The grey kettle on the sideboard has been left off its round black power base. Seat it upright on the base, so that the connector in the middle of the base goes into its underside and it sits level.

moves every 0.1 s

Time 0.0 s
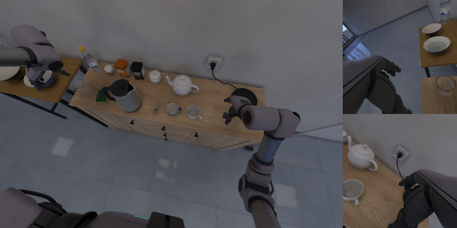C569 R567637306500600500519500598096t515488623i526605624m505606625r484606622l460602603e581641223 L362619341498599515595497531096t515512623i526395624m505394625r484394622l460398603e386527270

hold
Lt507496501i500497499m500499500
Lt537474501i501491496m500491499r500496499
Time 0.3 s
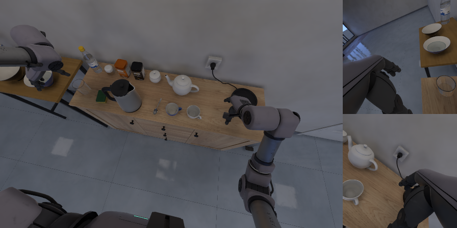C569 R567637306500600500519500598096t515488623i526605624m505606625r484606622l460602603e581641223 L362619341498599515595497531096t517511624i526394624m505394625r484394622l460398603e386527270

Lt557443487i503475486m500478495r499486495l499495497
Lt548419466i504468477m500462483r497472485l498490493
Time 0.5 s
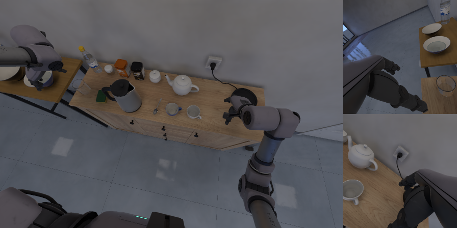C569 R567637306500600500519500598096t515488623i526605624m505606625r484606622l460602603e581641223 L362619341498599515595497531088t554486623i527384620m505383624r483388620l460397602e386527270

Lt508414454i503471476m500466480r497470480l496484486
Lt484442465i502486486m500479484l496484484
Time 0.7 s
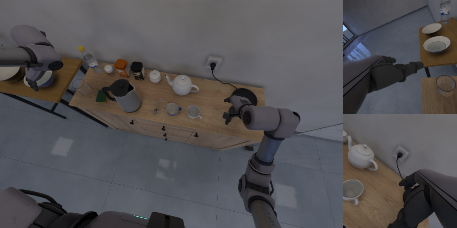C569 R567637306500600500519500598096t515488623i526605624m505606625r484606622l460602603e581641223 L362619341498599515595497531053t580427592i530363604m505355610r481366608l458388596e386527270

Lt480472484i501496495m500492492r499491492l498493493
Lt489492497i500503503m500498498l499497497
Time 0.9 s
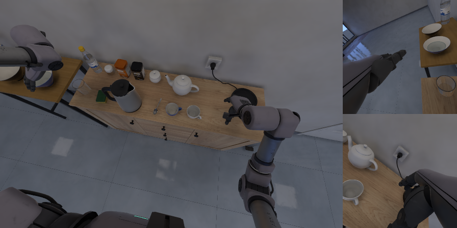C569 R567637306500600500519500598096t515488623i526605624m505606625r484606622l460602603e581641223 L362619341498599515595497531033t563401576i530358599m505348603r480358600l456381589e386527270

Lt497498500i498520513m500511509r500504503l500500499
Lt501502502i496543514m500537517r502524514l502509506
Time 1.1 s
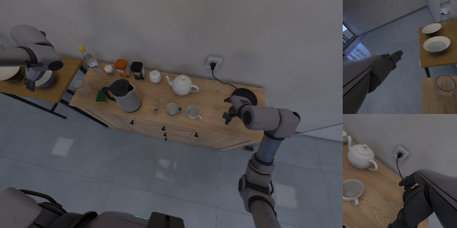C569 R567637306500600500519500598096t515488623i526605624m505606625r484606622l460602603e581641223 L362619341498599515595497531026t560399576i529365605m505351606r480358601l456381589e386527270

Lt501503502i495551502m500556510r505547513l506529510
Lt502503503i497537493m500549497r504547503l509541503
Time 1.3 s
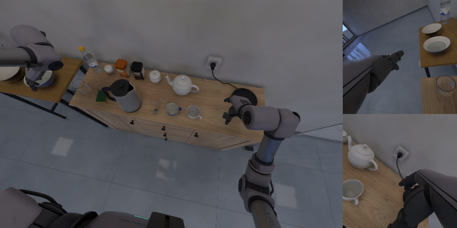C569 R567637306500600500519500598096t515488623i526605624m505606625r484606622l460602603e581641223 L362619341498599515595497531000t561401578i526403613m505387620r483385614l459395597e386527270

Lt503503502m500528492r503535494l507534496
Li500505497l504518494
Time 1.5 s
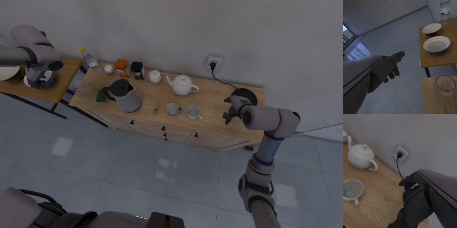C569 R567637306500600500519500598096t515488623i526605624m505606625r484606622l460602603e581641223 L362619341498599515595497531000t562402579i524418606m505412613r485413610l465423595e386527270

Lm500504498r501507497
Lr500504497l501504497
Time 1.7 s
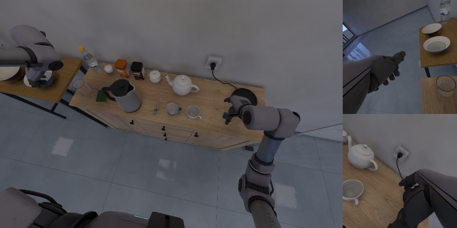C569 R567637306500600500519500598096t515488623i526605624m505606625r484606622l460602603e581641223 L362619341498599515595497531000t564404580i524419605m505415611r486420608l467429593e386527270

L497501504503501498500r500502498
L492503509507503495500
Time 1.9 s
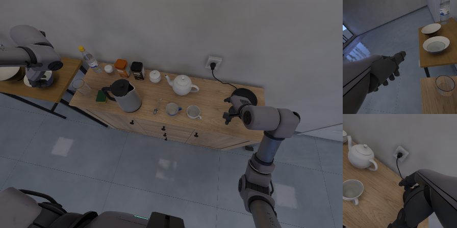C569 R567637306500600500519500598096t515488623i526605624m505606625r484606622l460602603e581641223 L361619342500599517595495530000t564404580i524419605m505416611r486422606l467431591e385527270

L488505513510505493500
L486505515512506492500
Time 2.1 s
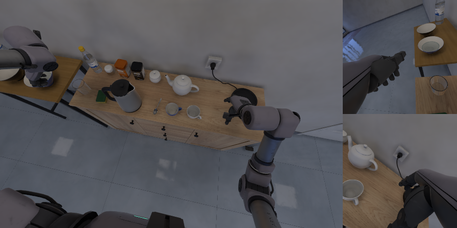C569 R567637306500600500519500598096t515488623i526605624m505606625r484606622l460602603e581641223 L359620345505597524596488526000t564404580i524419605m505416611r486422606l467432591e381529267

L485505516513507491500
L485505516514507491500
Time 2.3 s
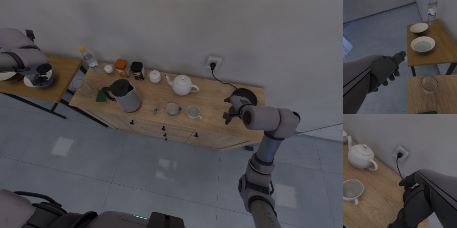C569 R567637306500600500519500598096t515488623i526605624m505606625r484606622l460602603e581641223 L356621348513594532596480520000t564404580i524419605m505416611r486422606l467432591e375533263

L486505515515507492500
L486504514515507492500
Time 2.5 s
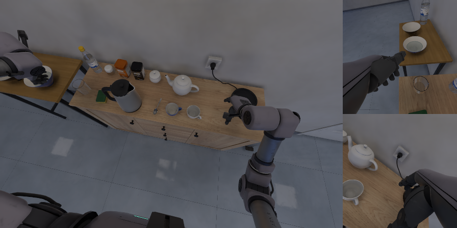C569 R567637306500600500519500598096t515488623i526605624m505606625r484606622l460602603e581641223 L353622352521589541595472512000t564404580i524419605m505416611r486422606l467432591e370538259

L486504512515507493500
L487504510516507494500
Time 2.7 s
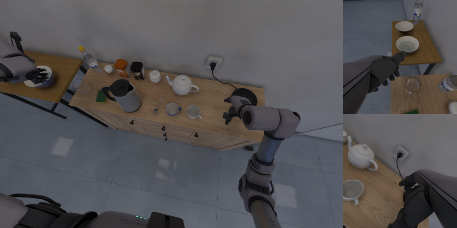C569 R567637306500600500519500598096t515488623i526605624m505606625r484606622l460602603e581641223 L351623355528583549594466504000t564404580i524419605m505416611r486422606l467432591e366543255

L488505509516508494500
L489505507516508494500
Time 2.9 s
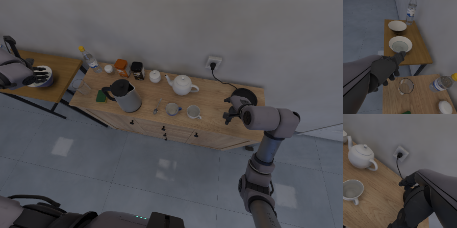C569 R567637306500600500519500598096t515488623i526605624m505606625r484606622l460602603e581641223 L348623357534575556592462494000t564404580i524419605m505416611r486422606l467432591e362549251

L490506506517507495500
L492507504516507496500
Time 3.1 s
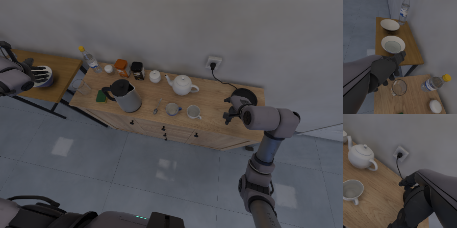C569 R567637306500600500519500598096t515488623i526605624m505606625r484606622l460602603e581641223 L346624359541566563590460484000t564404580i524419605m505416611r486422606l467432591e359557246

L494509502516507496500
L495510500517507496500
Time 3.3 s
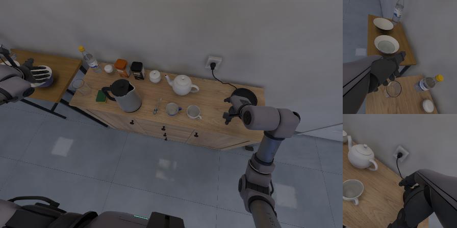C569 R567637306500600500519500598096t515488623i526605624m505606625r484606622l460602603e581641223 L345626360546558567588460475000t564404580i524419605m505416611r486422606l467432591e357564242

L498512498517508497500
L500513496517508497500
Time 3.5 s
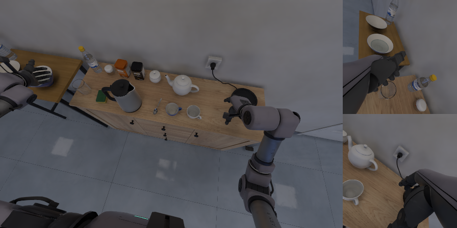C569 R567637306500600500519500598096t515488623i526605624m505606625r484606622l460602603e581641223 L345628359551548571585462464000t564404580i524419605m505416611r486422606l467432591e356574238

L504515494517507498500
L507517493516507498500
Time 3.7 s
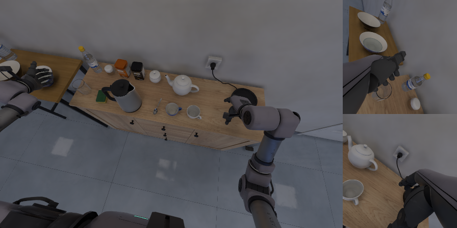C569 R567637306500600500519500598096t515488623i526605624m505606625r484606622l460602603e581641223 L345630358556538573583466455000t564404580i524419605m505416611r486422606l467432591e356583234

L512520491516507498500
L516520490517507499500
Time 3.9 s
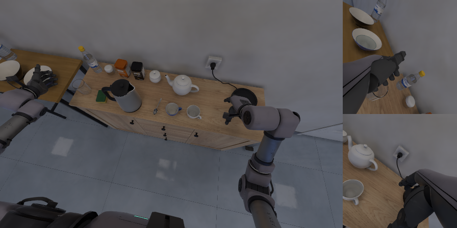C569 R567637306500600500519500598096t515488623i526605624m505606625r484606622l460602603e581641223 L348634356561529574579471447000t564404580i524419605m505416611r486422606l467432591e358593230

L522524488516507499500
L528525487516507499500
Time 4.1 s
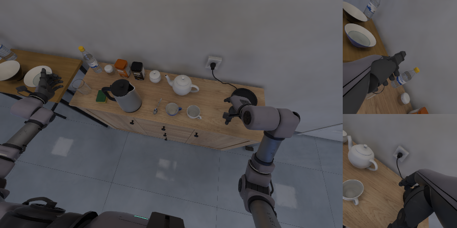C569 R567637306500600500519500598096t515488623i526605624m505606625r484606622l460602603e581641223 L353639354565520574576477439000t564404580i524419605m505416611r486422606l467432591e361603227

L533525487516507499500
L538524487516507500500
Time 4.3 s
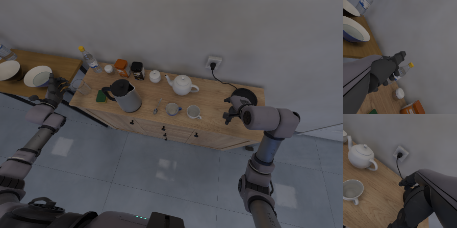C569 R567637306500600500519500598096t515488623i526605624m505606625r484606622l460602603e581641223 L360644351569511572572485433000t564404580i524419605m505416611r486422606l467432591e367613225

L541523487515507500500
L542521487514507499500
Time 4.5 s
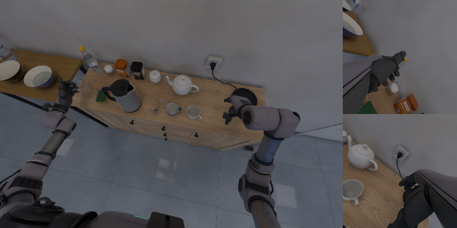C569 R567637306500600500519500598096t515488623i526605624m505606625r484606622l460602603e581641223 L369649348572503569569493428000t564404580i524419605m505416611r486422606l467432591e373623223

L539517488512506499500
L535514490510506499500
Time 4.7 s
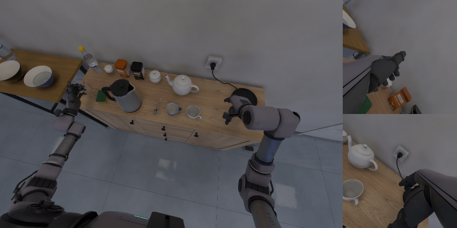C569 R567637306500600500519500598096t515488623i526605624m505606625r484606622l460602603e581641223 L378652345575496565566500424000t564404580i524419605m505416611r486422606l467432591e380630223

L523508494506504499500
L510503497
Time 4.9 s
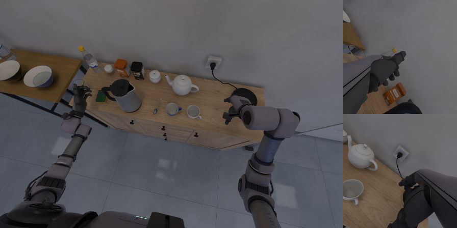C569 R567637306500600500519500598096t515488623i526605624m505606625r484606622l460602603e580641223 L384654344577492563563503423000t564404580i524419605m505416611r486422606l467432591e384633223

L502500499
hold
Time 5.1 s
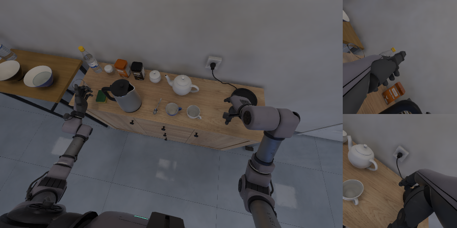C569 R567637306500600500519500598096t515488623i526605624m505606625r484606622l460602603e581641223 L385654344578492563563504422000t564404580i524419605m505416611r486422606l467432591e384634222

hold
L504502505
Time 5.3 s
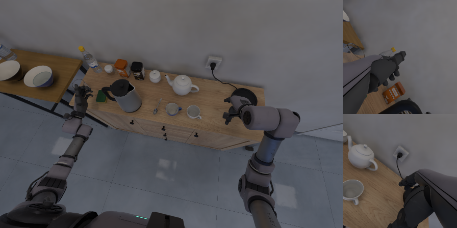C569 R567637306500600500519500598096t515488623i526605624m505606625r484606622l460602603e581641223 L385654344578492562563504422000t564404580i524419605m505416611r486422606l467432591e384634222

L510505512500499500500
L517507518500498500500
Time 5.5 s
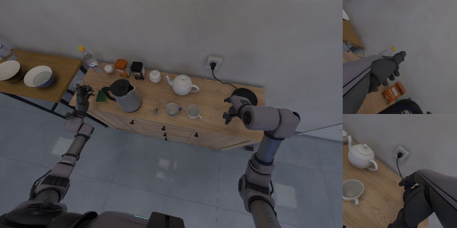C569 R567637306500600500520500598096t515488623i526605624m505606625r484606622l460602603e581641223 L387655346577492563563504423000t564404580i524419605m505416611r486422606l467432591e387635225

L520509522500498500500
L521509522500498500500
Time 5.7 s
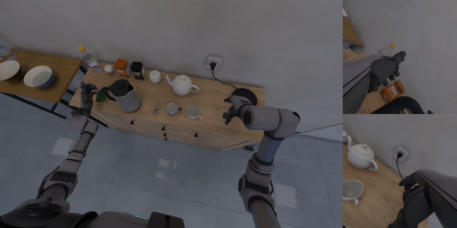C569 R567637306500600500520500598096t515488623i526605624m505606625r484606622l460602603e581641223 L391657351576492564564504424000t564404580i524419605m505416611r486422606l467432591e392639229

L523509521
L525509517500499501500
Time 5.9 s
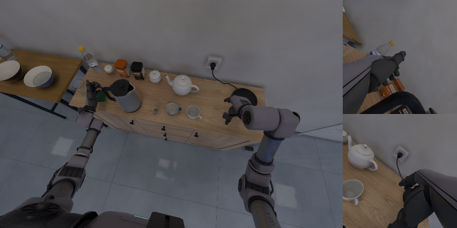C569 R567637306500600500520500598096t515488623i526605624m505606625r484606622l460602603e581641223 L396659355576492565565504424000t564404580i524419605m505416611r486422606l467432591e398641233

L526509513
L523508503500499500500
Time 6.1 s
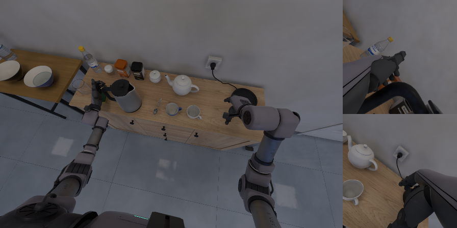C569 R567637306500600500519500598096t515488623i526605624m505606625r484606622l460602603e581641223 L402661358575492565566504425000t564404580i524419605m505416611r486422606l467432591e403643236

L517505491
L510503484
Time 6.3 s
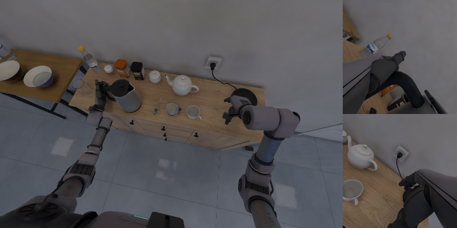C569 R567637306500600500519500598096t515488623i526605624m505606625r484606622l460602603e581641223 L406663357575492566566504425000t564404580i524419605m505416611r486422606l467432591e405644233

L506502484
L504501490
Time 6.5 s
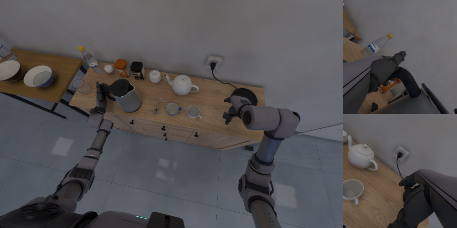C569 R567637306500600500519500598096t515488623i526605624m505606625r484606622l460602603e581641223 L407663353575492566566504425000t564404580i524419605m505416611r486422606l467432591e404645229

hold
hold
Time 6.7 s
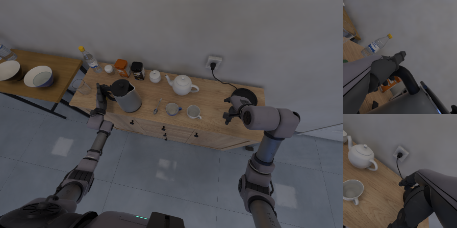C569 R567637306500600500519500598096t515488623i526605624m505606625r484606622l460602603e581641223 L408663352575492566566504425000t564404580i524419605m505416611r486422606l467431591e404645228

Ll500501501
hold
Li500497502m500499501l500501500
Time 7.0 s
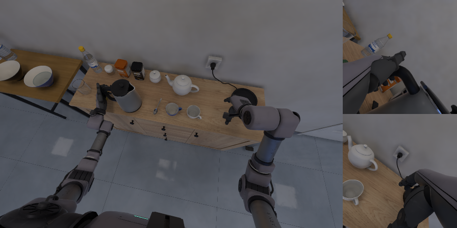C569 R567637306500600500519500598096t515488623i526605624m505606625r484606622l460602603e581641223 L408663352575492565566504425000t564404580i524419605m505416611r486422606l467431591e404645228

Lt498498498i502481508m500489506r500496503l500500501
Lt495495497i504459505m500466509r498477509l498491506
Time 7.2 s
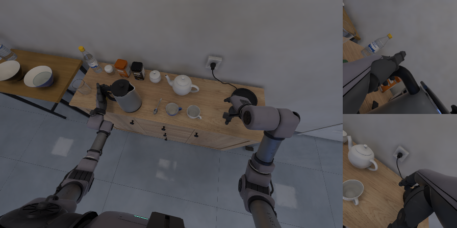C569 R567637306500600500519500598096t515488623i526605624m505606625r484606622l460602603e581641223 L408663352575492565566504425000t564403579i525413610m505412613r486420607l467431592e404645228

Lt495494496i505449492m500446499r496453503l494473508
Lt494495497i504461484m500448485r495449493l491459499
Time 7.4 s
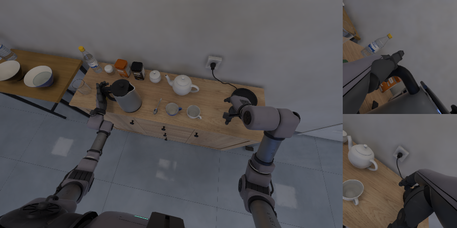C569 R567637306500600500519500598096t515488623i526605624m505606625r484606622l460602603e581641223 L408663352575492565566504425007t561400577i528377611m505379620r484395615l464418599e404645228

Lt495496498m500471485r496464486l492461488
L500500500i501495495r498484489l495479489
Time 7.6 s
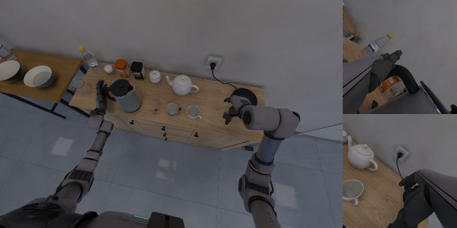C569 R567637306500600500519500598096t515488623i526605624m505606625r484606622l460602603e581641223 L408663352575492566566504425026t558397575i530360601m505354609r481368608l459394597e404645228

Lt499500500i499509507m500501500r499493493
Lt502507507i495548521m500531518r501508507l500501500
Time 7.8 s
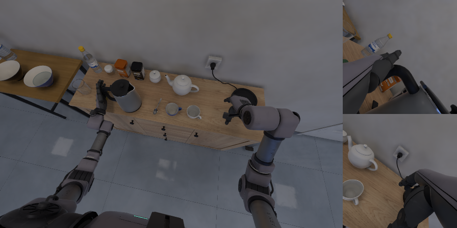C569 R567637306500600500519500598096t515488623i526605624m505606625r484606622l460602603e581641223 L408663352575492566566504425026t557397575i530361601m505350606r480358600l456381588e404645228

Lt499517516i492588500m500585511r506558521l505521513
Lt489526522i493582460m500602468r509598493l514565509
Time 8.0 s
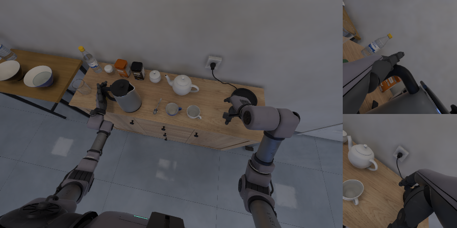C569 R567637306500600500519500598096t515488623i526605624m505606625r484606622l460602603e581641223 L408663352575492566566504425000t560406583i524413618m505392625r482378615l458387593e404645228

Lt476526519i497546449m500569441r507586450l516578474
Lt481520512i500512468m500522452r502540440l510553452
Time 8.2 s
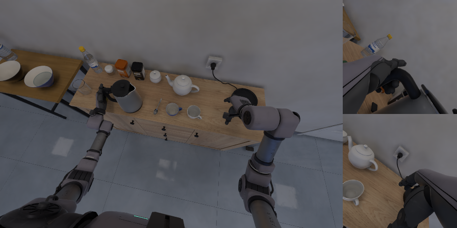C569 R567637306500600500519500598096t515488623i526605624m505606625r484606622l460602603e581641223 L407662353575492565566505425000t548413595i521456588m505459584r489457593l471448595e404645228

Lt486523505i500503478m500501481l502516459
Lt491529503i501497478m500497489r500499485l500503474
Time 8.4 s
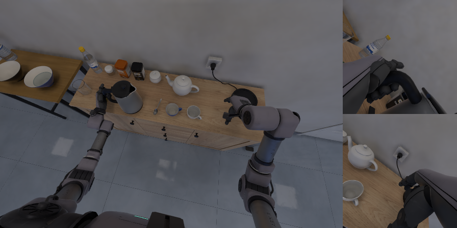C568 R567637306500600500519500598096t515488623i526605624m505606625r484606622l460602603e581641223 L408661353575489566567507426000t544413596i521461585m505463572r489464569l473462572e404645229

Lt494520507i501497483m500500497r500500496l500502488
Lt499518506i501496489m500499499r500501496
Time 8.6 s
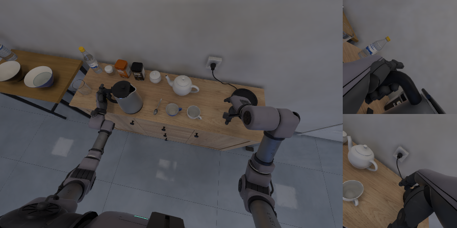C568 R567637306500600500519500598096t515488623i526605624m505606625r484606622l460602603e581641223 L407661353574487566568508427000t544413596i521462584m505464571r489465568l473463570e406645229

Lt503510504i501486515m500496517r500500502l500501492
Lt511507500i504446534m500464549r500488532l500499506
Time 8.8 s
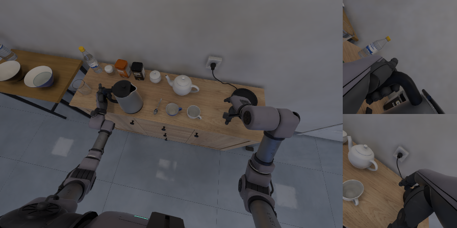C569 R567637306500600500519500598096t515488623i526605624m505606625r484606622l460602603e581641223 L408661353574485565567506426000t536396579i521461591m505465578r489466571l474464572e405645229

Lt520509505i509405516m500405542r496441550l494471530
Lt520501498i509410492m500391508r491397526l486433525
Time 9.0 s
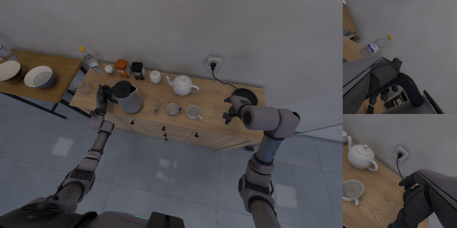C569 R567637306500600500519500598096t515488623i526605624m505606625r484606622l460602603e581641223 L407662352575487565566503425000t548406587i525407622m505424625r489450607l473459586e405645229

Lt510493488m500424479r492411496l484423504
Lt506496492i501488490m500481489l489450487
